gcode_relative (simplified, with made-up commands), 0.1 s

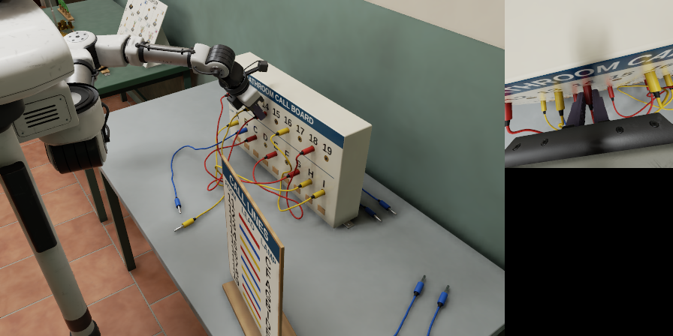R 758 92 213, 51 -1 -86, -2 -100 -1, 14. Base. Camera 104 -848 885, 44 66 -60, 82 -57 -2

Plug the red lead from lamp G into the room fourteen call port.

G91 G1 X0.0 Y0.0 Z0.0 A0.0 B0.0 C0.0 S31.7
